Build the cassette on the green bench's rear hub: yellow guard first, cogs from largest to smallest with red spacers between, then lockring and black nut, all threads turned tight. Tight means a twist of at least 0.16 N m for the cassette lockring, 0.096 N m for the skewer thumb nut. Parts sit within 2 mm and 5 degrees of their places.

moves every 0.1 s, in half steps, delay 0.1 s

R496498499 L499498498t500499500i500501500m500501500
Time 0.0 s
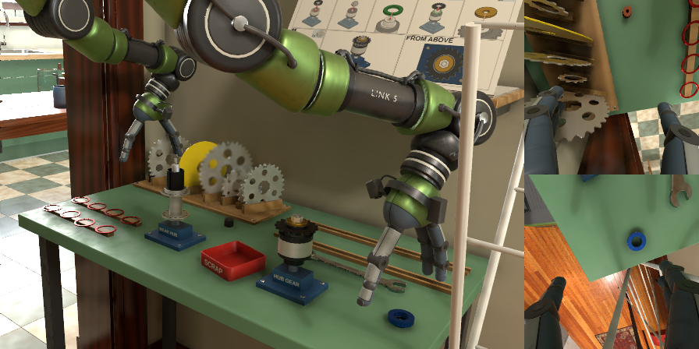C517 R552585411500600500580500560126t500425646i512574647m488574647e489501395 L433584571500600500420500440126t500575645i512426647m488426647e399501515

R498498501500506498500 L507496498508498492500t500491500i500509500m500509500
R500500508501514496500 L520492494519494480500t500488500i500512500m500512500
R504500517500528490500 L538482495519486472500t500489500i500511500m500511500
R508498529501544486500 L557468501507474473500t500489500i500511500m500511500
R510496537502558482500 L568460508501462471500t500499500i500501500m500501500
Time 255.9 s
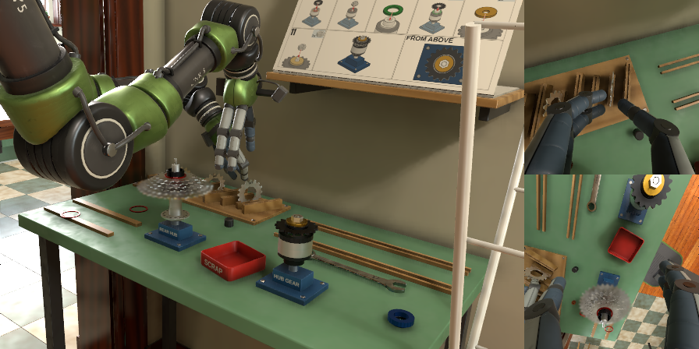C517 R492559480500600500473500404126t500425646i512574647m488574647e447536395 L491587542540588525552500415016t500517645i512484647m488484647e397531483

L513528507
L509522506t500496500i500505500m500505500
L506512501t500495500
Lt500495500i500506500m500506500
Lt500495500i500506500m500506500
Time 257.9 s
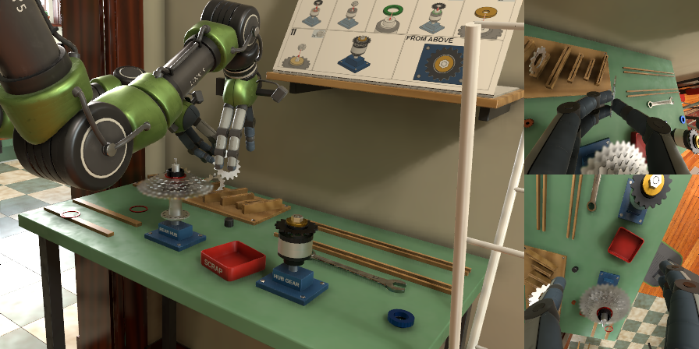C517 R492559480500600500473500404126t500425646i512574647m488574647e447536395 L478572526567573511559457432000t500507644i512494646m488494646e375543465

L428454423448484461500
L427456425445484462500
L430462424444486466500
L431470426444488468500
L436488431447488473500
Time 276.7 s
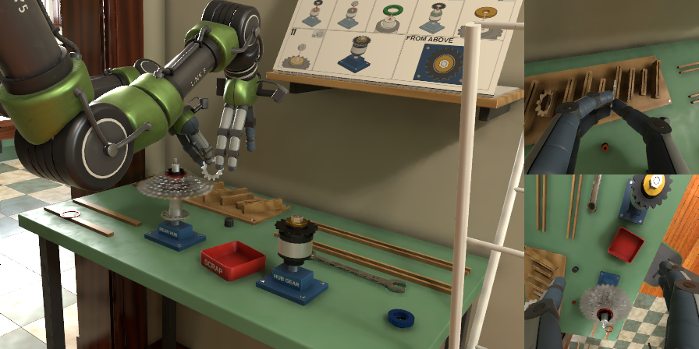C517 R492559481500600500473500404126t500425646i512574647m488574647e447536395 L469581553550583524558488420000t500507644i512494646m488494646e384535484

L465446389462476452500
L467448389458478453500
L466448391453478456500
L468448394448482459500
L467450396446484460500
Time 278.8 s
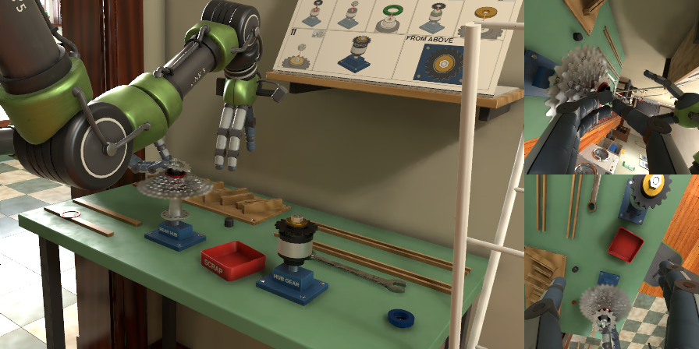C517 R492559480500600500473500404126t500425646i512574647m488574647e447536395 L454568498591539486539408495000t500507644i512494646m488494646e352545434

L500506498497498505500
L500508498498498510500
L500506498499498512500
L498504500
L494502499501500506500
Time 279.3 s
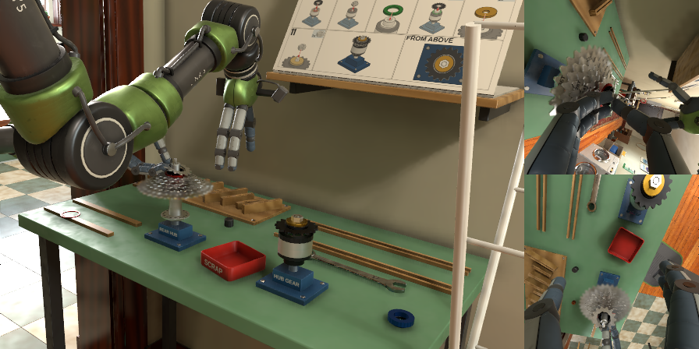C517 R492559480500600500473500404126t500425646i512574647m488574647e447536395 L454570498589544487544410496000t500507644i512494646m488494646e351545434

hold
L495500497
L497498497501500504500
L499498498501500506500t500483491m500516492
L498498500502500507500
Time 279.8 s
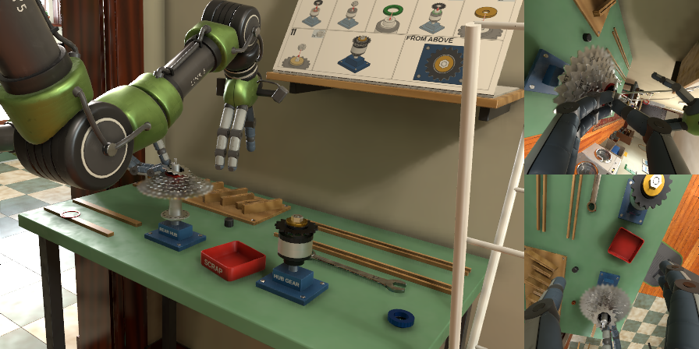C517 R492559480500600500473500404126t500425646i512574647m488574647e447536395 L453570498587547487547412496000t500507644i512495645m488494646e351545433

L498500500502500507500
L499500498502500507500
L499498498501500506500
hold
hold
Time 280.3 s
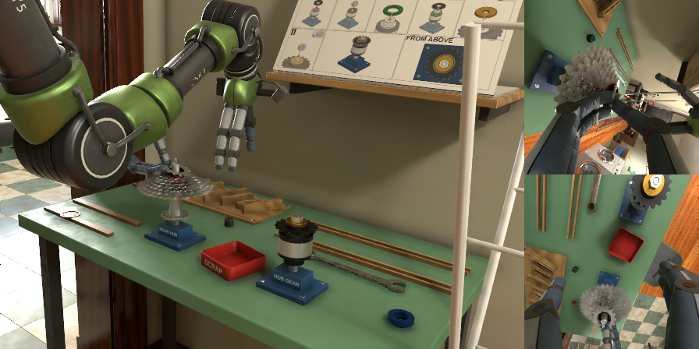C517 R492559480500600500473500404126t500425646i512574647m488574647e447536395 L453570498585551488551414495000t500507644i512494645m488494646e351545433

hold
L500496498t500487494i500513494m500512494
L502492499501500502500t500496498i500504498m500504498
L497490497506500516500t500501500i500499500m500499500
L488492497511500531500t500502500i500498500m500498500
L484496498511498542500t500503500i500497500m500497500
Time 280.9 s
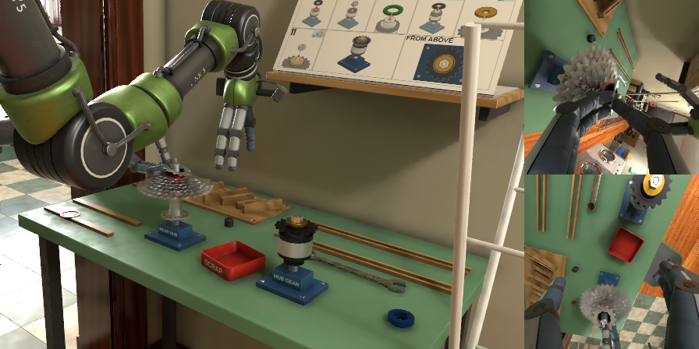C517 R492559480500600500473500404126t500425646i512574647m488574647e447536395 L453570498584553488552415495000t500508644i512494646m488493646e351545433

L484502500509498547500t500503500i500497500m500497500
L487508501507498547500
L491508502507500547500t500501500i500497500m500497500
L494498501507500541500t500502500i500497500
L493486502506500534500t500504501i500495500m500496500
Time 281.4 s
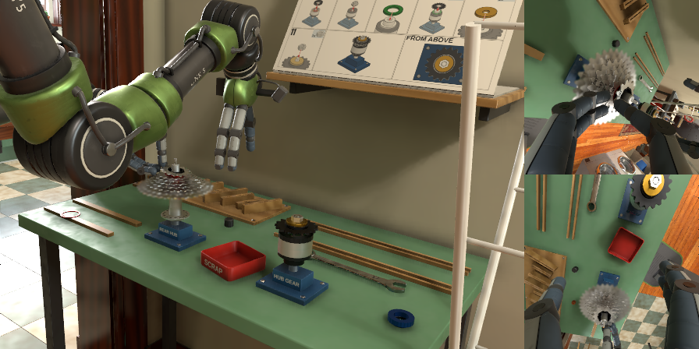C517 R492559480500600500473500404126t500425646i512574647m488574647e447536395 L450571498561579493578439490006t500512644i512489646m488489646e351545435

L493488511509502523500t500504501
L496496526513504513500t500503501m500497500
L495508554524510510500
L496518583535516508500t500501500
L495524606545522511500t500501500
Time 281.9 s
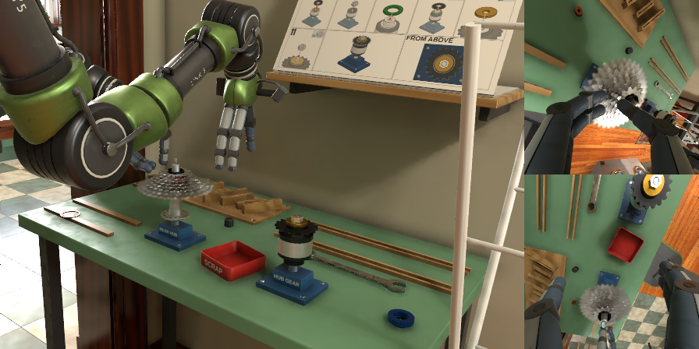C517 R492559480500600500473500404126t500425646i512574647m488574647e447536395 L449571503546589499587454484014t500516645i512485646m488485646e354546440

L496526618548526514500
L494526626548530516500
L494528628543532517500
L494528628539534516500
L494528628537536515500
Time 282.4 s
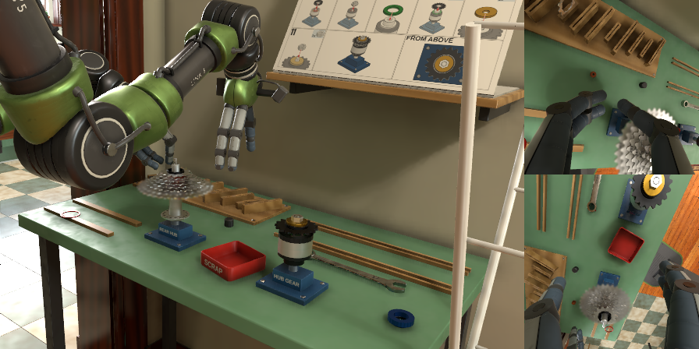C517 R492559481500600500473500404126t500425646i512574647m488574647e447536395 L448577529539590520585473454016t500517645i512485646m488484646e364546454

L494526628533536516500
L494526628527538517500
L494526626519538515500
L493524622511538515500
L496520604503534513500
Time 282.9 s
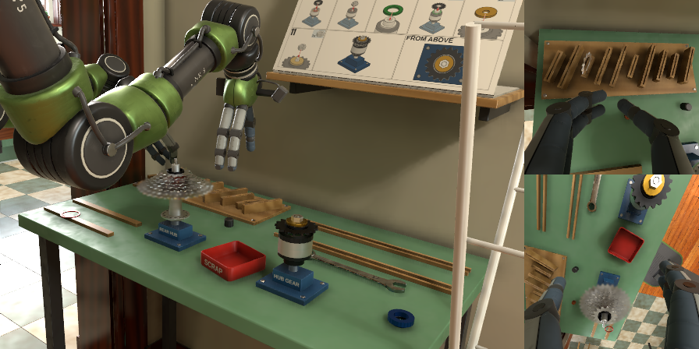C517 R492559480500600500473500404126t500425646i512574647m488574647e447536395 L446583558536588530570496429016t500517645i512485646m488484646e374540477

L496514585499530512500
L496510559496522507500
L497504536497514505500
L498502518
hold
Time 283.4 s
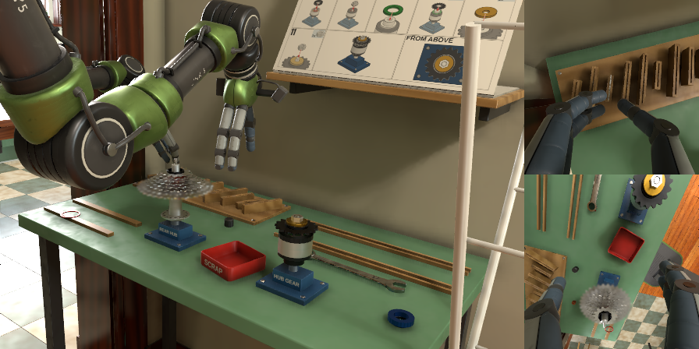C517 R492559481500600500473500404126t500425646i512574647m488574647e447536395 L445588576535591522554500416016t500517645i512485646m488484646e382528499

hold
L499496496500500500500
hold
L499498496
L500504498
L504514499
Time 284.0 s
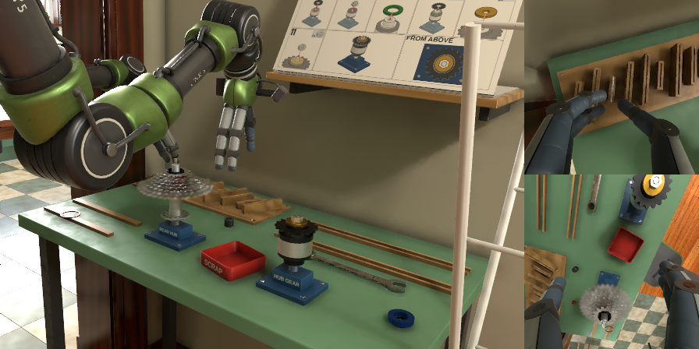C517 R492559481500600500473500404126t500425646i512574647m488574647e447536395 L445588577535591522553500415016t500517645i512485646m488484646e382526500

L510524500
L514532503
L514532503
L512526503
L506518499t500495500i500504500m500504500
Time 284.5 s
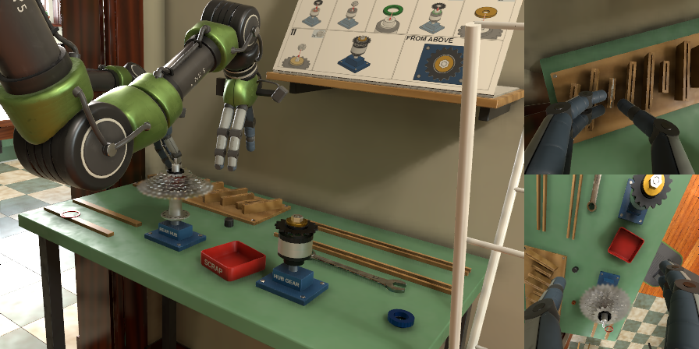C517 R492559481500600500473500404126t500425646i512574647m488574647e447536395 L447593578535591522553500415016t500517645i512485646m488484646e384524503

L502508499
Lm500504500
Lt500495500i500504500m500504500
L499496496500500502500t500495500i500504500m500504500
Lt500495500i500504500m500504500
